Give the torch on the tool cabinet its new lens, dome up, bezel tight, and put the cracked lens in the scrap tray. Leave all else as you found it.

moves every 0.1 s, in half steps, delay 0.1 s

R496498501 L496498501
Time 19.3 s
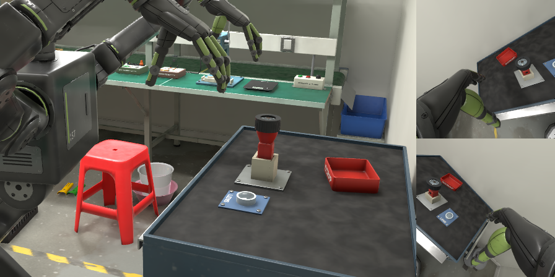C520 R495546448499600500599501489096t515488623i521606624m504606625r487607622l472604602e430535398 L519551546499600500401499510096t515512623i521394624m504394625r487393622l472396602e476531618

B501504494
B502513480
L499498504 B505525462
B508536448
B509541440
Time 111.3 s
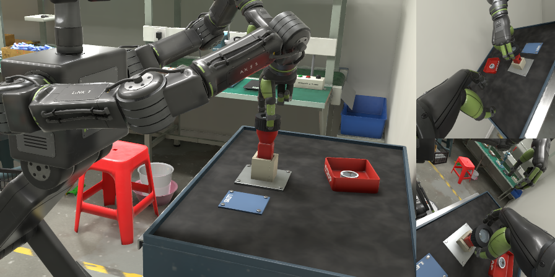C520 R538579508500600500500500600063t515508624i523586626m506586625r490540566l479539559e477557458 L540558563502600497435503575052t515487624i524420625m506420625r490460566l479461559e503550644

hold
hold
R496498498499502498500t500507500i500494500m500493500
Rt500502500i501500500m500499500
R496498498500504500500t501508500i500497500m500496500r500500499l500500499
R497498499500508500500t501514499i500494500m500494499r500500497l501500497
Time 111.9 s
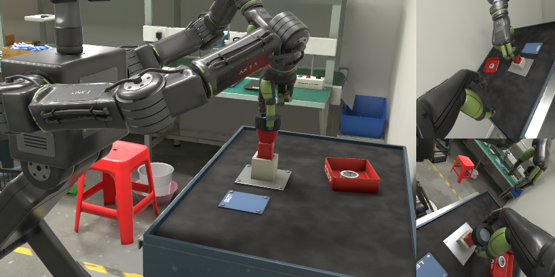C520 R538579508501600500501500600057t515511624i524583626m506583626r490540566l479539559e477557457 L540558563502600497434503575052t515487624i524420625m506420625r490460566l479461559e503550644

R497498499500516500500t501519498i499491499m500491498
R497498499502530499500r500500497l501501497
R497498499502562499500t501518497i499492499m500491498r500500497l501501497e470494448
R497498499500594500500
R497498499502604499500r500500497l500500498
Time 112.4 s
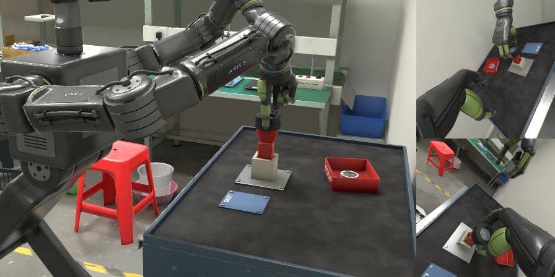C520 R538579508500600499536501593049t515515624i523579625m506580625r490540561l479540555e473557451 L540558563502600497434503575052t515487624i524420625m506420625r490460566l479461559e503550644

R497498499502604496500r500500497l500500498
R497496499502602499500
R497496499502604499500
R500496500502606499500t502517497r500501498l500501499e499440530
R500496500502610499500
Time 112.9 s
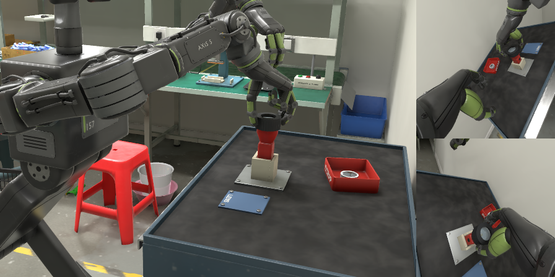C520 R538579508499600499597501525049t514515624i523579625m506580625r490540558l479540553e465547444 L540558563502600497434503575052t515487624i524420625m506420625r490460566l479461559e503551644

R497496499501612497500
R497494499501614497500r499501499l500501499e527456586
R499494498501614497500
R499494498502614499500
R496494498502610499500t503518497r500502499e535496604
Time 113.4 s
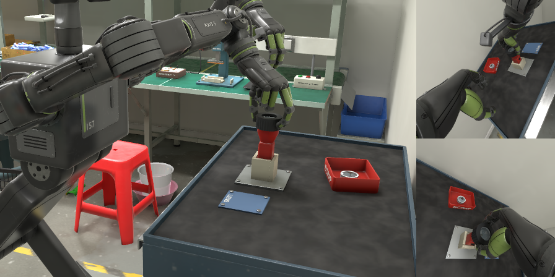C520 R538579508500600500572500431049t514515624i523579625m506580625r490541556l478542551e471535462 L540558563502600497434503575052t515487624i524420625m506420625r490460566l479461559e503551644

R496496498500604500500
R494496499500576500500
R494496499500536500500
hold
hold
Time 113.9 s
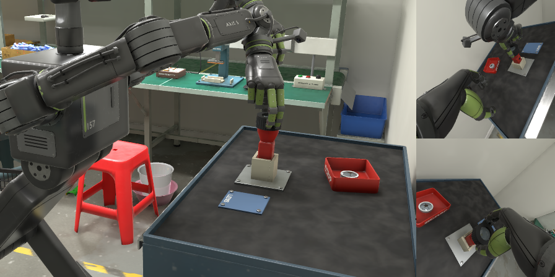C520 R538579508500600500515500401049t515515624i523580625m506580625r490543556l478542551e477536481 L540558563502600497434503575052t515487624i524420625m506420625r490460566l479461559e503550644

hold
hold
hold
hold
hold
R496496498500498500500t501512498i500494499m500493499
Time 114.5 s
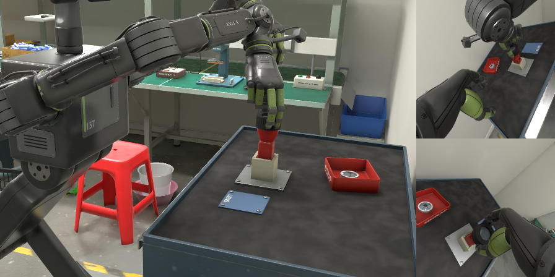C520 R538579508499600500515500401049t516515624i523580625m506580625r490543556l478542551e477536482 L540558563502600497435503575052t515487624i524420625m506420625r490460566l479461559e503550644

R496496498500494500500t500504500i500498500m500498500
R497496499500482500500t500499500i500501500m500501500
R497496499500464500500t500497500i500504500m500504500
R496496498500434500500t500494500i500506500m500506500e481484443
R496498498500406500500t499493500m500506500r500499502l500499501
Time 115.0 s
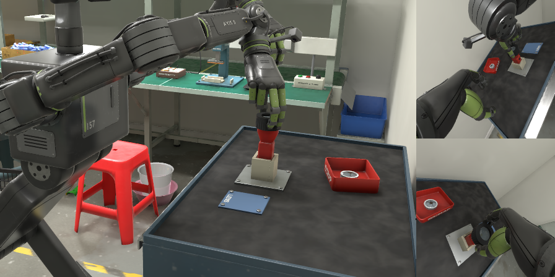C520 R538579508499600500529500404053t516513624i524581625m506582625r490543556l478542551e476536478 L540558563502600497434503575052t515487624i524420625m506420625r490460566l479461559e503550644

R496500498498392501500t499496500m500503500r500498506l501498505
R496500498498388501500r500498505l500498504e468518403
R497500499501390502500m500499500
R496500501501390502500r500498503l501499503
R497500499501390502500r500498503l501499503e478548433
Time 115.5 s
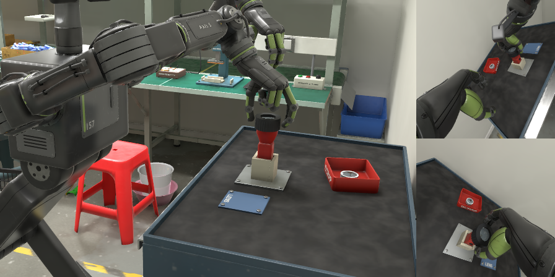C520 R538579508499600499595501469064t515508624i524586625m506586625r490541561l478539555e468537454 L540558563502600497435503576052t515487624i524420625m506420625r490460566l479461559e503550644

R497500499501392502500r500499503
R497498499501396502500l500500502
R497500499500398500500r500501501
R499498498500400500500r500501501
R497498499500398500500r500501501
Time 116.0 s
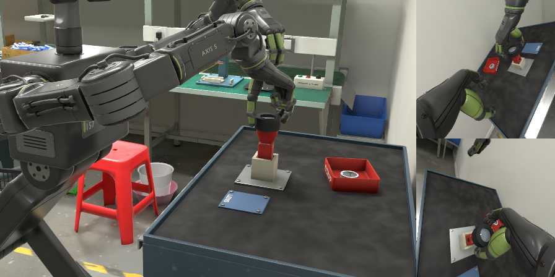C520 R538579508500600499579501561063t515508624i524586625m506586625r490539565l479539559e466551443 L540558563502600497434503575052t515487624i524420625m506420625r490460566l479461559e503550644

R496498501500398500500r500501501
R497500499498400501500
R497500499500422500500
R496498501500460500500
hold
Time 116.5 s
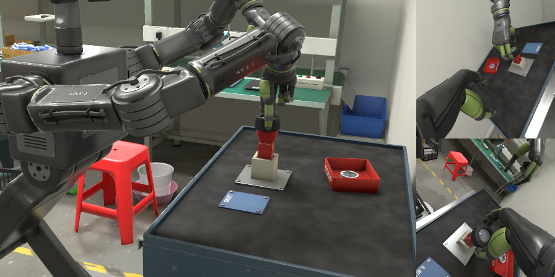C520 R538579508500600500505500600063t515508624i524586625m506586625r490540566l479539559e476558456 L540558563502600497434503575052t515487624i524420625m506420625r490460566l479461559e503550644

hold
hold
hold
hold
hold
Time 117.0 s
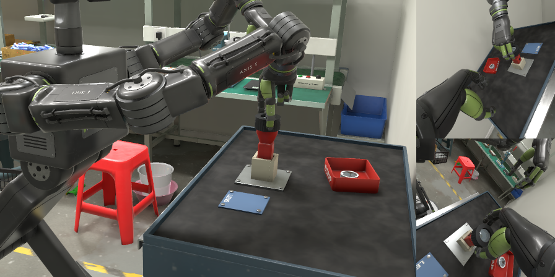C520 R538579508500600500500500600063t515508624i524586625m506586625r490540566l479539559e477557458 L540558563502600497435503576052t515487624i524420625m506420625r490460566l479461559e503550644

R497500499
hold
R498498497
hold
Rt500506500i500494500m500494500
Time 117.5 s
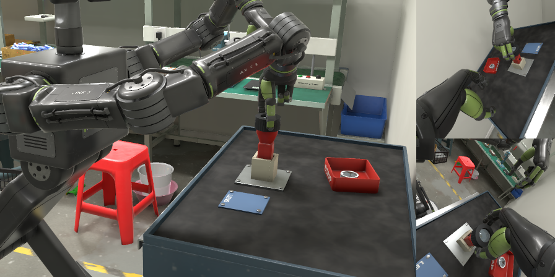C520 R538579508500600500500500600063t515508624i524586625m506586625r490540566l479539559e477557458 L540558563502600497434503575052t515487624i524420625m506420625r490460566l479461559e503550644

Rt500502500i500499500m500499500
R496498501500502500500t500508500i500497500m500497500r500500499
R496498501500506500500t500499500i500495500m500495500r500500501
R496498498500508500500t500499500i500495500m500495500
R496498498502516499500i500495500m500495500r500500501
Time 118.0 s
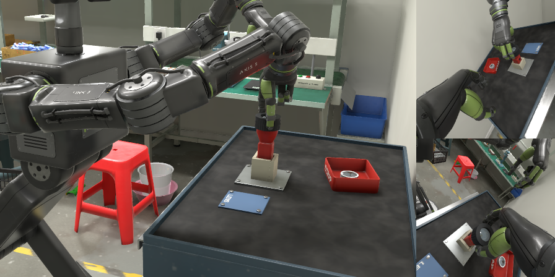C520 R538579508500600500502500600055t515512624i524582626m506581625r490540565l479539559e477557458 L540558563502600497435503575052t515487624i524420625m506420625r490460566l479461559e503550644

R497498499501530497500t501503500i500499500m500499500
R498500497499562498500t501511499i500497499m500497499r500500498l500501499
R498500497500592500500t501518498i499494499m500494498r500500497l501500497e461488439
R496498498502604499500t501518498i499492499m500492498l501501497
R496498498503604498500t502518498i499490499m500490498r500500497
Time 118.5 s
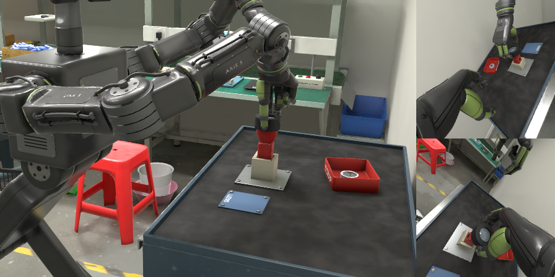C520 R538579508500600499545501589050t514513624i524578625m506578625r490540565l479539558e471557447 L540558563502600497435503575052t515487624i524420625m506420625r490460566l479461559e503550644

R497496499503604498500r500500497l501501498e474450486
R498496501502604499500r500500497l500500498
R497496499500606500500r500500497l500500498
R497496499502610499500
R497496499501612497500r500500497l500501498e521446570
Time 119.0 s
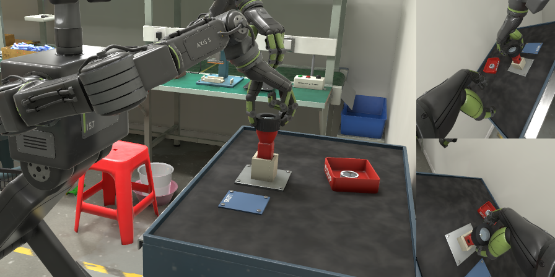C520 R538579508499600499599501515049t514513624i524577625m506577625r490540560l479540554e466545445 L540558563502600497434503575052t515487624i524420625m506420625r490460566l479461559e503551644

R497496499499614498500
R497496499499614498500
R498494501500614500500r499501498l500501498e533478606
R497494499500610500500
R497494499499604498500e527502603
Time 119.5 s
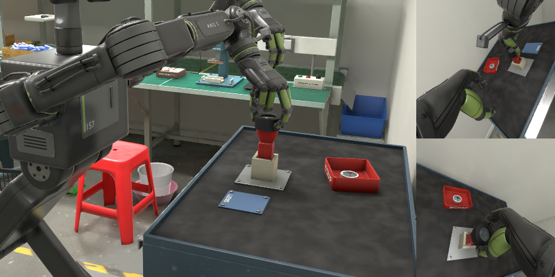C520 R538580508499600500564501423049t514513624i524577625m506577625r490540557l479541552e473535467 L540558563502600497434503575052t515487624i524420625m506420625r490460566l479461559e503550644

R494496499499576498500t503518498r500502499
R494494502500538500500
hold
hold
Rt503517498
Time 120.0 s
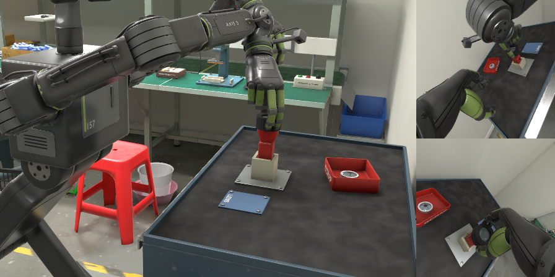C520 R538580508500600500515500401049t514513624i524577625m506577625r490543556l478542551e477536482 L540558563502600497434503575052t515487624i524420625m506420625r490460566l479461559e503550644

R496496501500498500500t501508499i499496499m500496499
R497496499500494500500t499500500i500501500m500501500
R497496499500482500500t499498500i500502500m500502500
R496496498500464500500t500496500i500504500m500504500
R496498498500434500500t500493500i500507500m500507500r500499502l500499502
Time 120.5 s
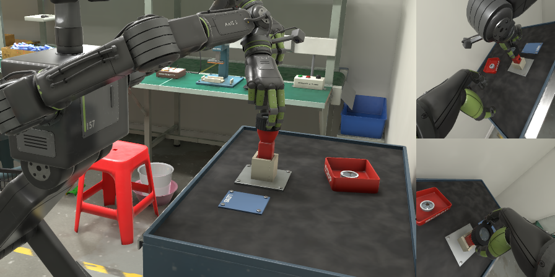C520 R538579508499600500521500402052t514512624i524579625m506579626r490543556l478542551e476535480 L540558563502600497435503575052t515487624i524420625m506420625r490460566l479461559e503550644

R496500498500406500500t501495500r500499504l500499503e473490417
R496500498501392502500t501498500r500497505l501498506
R496498498499388503500i500501500r500499506l500500504
R497498499498390501500t500501500l500500502e468528410
R497500499500390500500r500500504l500500502
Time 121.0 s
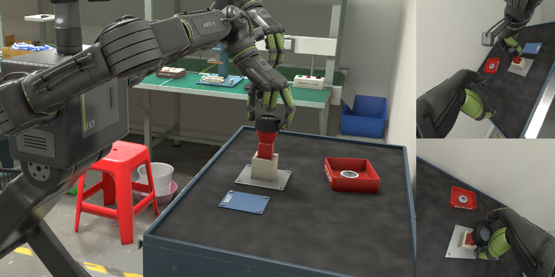C520 R538579508499600500587501450064t515507624i524586625m506586626r490540561l478540556e469535459 L540558563502600497435503576052t515487624i524420625m506420625r490460566l479461559e503550644

R497500499501392502500r500500502
R497500499501392502500r500500502
R499500498501396502500l500500502e501556470
R499500498501398502500
R497500499500400500500
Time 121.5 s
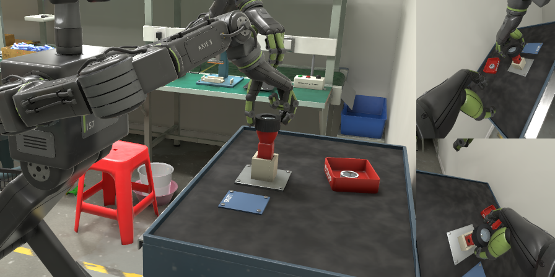C520 R538579508500600499589501546064t515507624i524586626m506586626r490540565l478540558e465548443 L540558563502600497434503575052t515487624i524420625m506420625r490460566l479461559e503550644

R496500501500398500500l501499501
R497498499498398501500
R497498499498400501500
R496498501500422500500
R496500501502462499500
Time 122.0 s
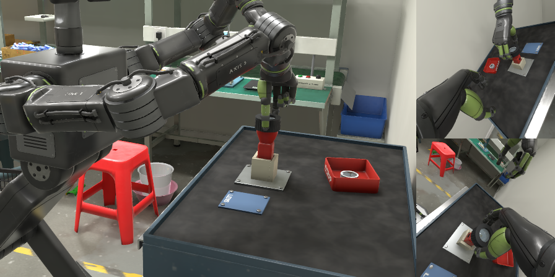C520 R538579508500600499517501599064t515507624i524586626m506586626r490540566l479539560e475557453 L540558563502600497434503575052t515487624i524420625m506420625r490460566l479461559e503550644

R495498496
hold
hold
hold
Rt500506500i500494500m500494500
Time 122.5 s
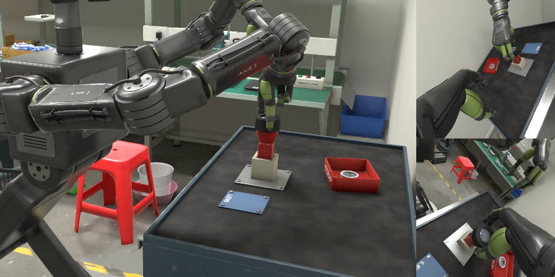C520 R538579508500600500500500600064t515507624i524586626m506586626r490540566l479539560e477558457 L540558563502600497435503576052t515487624i524420625m506420625r490460566l479461559e503550644

Rt500502500i500499500m500499500
R497498499500504500500t500507500i499497500m500496499r500500499l500500499
R497498499500508500500t501514499i499494500m500494499r500500497l500500497
R496498498500516500500t501519498i499491499m500491498l501500497
R496498498500530500500t501516498m500493499r500500497
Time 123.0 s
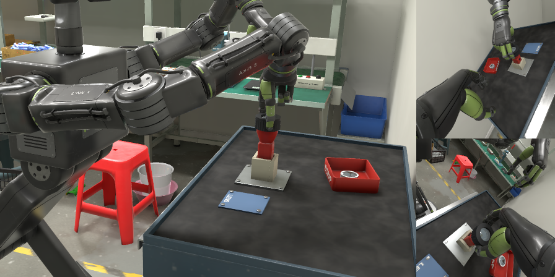C520 R538579508500600500503500600053t515513624i523582626m506581625r490540565l479539559e477558457 L540558563502600497434503575052t515487624i524420625m506420625r490460566l479461559e503550644

R497498499499562498500t502518498i500491499m500491499r500500497l501501497
R497498499499592498500t502517497e457486437
R497498499501604497500r500500497l500500498
R497498499503606498500r500500497l500500498
R497498499503602498500
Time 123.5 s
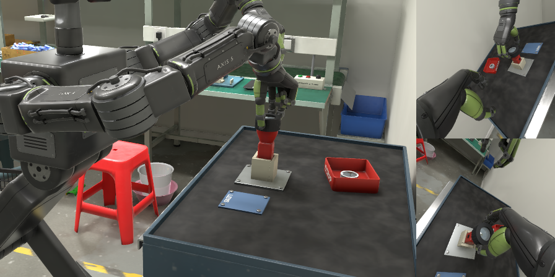C520 R538579508500600498561501579049t515515624i524579625m506579625r490540560l479540555e469555445 L540558563502600497434503575052t515487624i524420625m506420625r490460566l479461559e503551644

R497498499502602499500e487442509
R497498499502606499500r500501498l500501498
R497496499502610499500
R498496501502612499500
R500496500502614499500r499501499l500501499e531456588
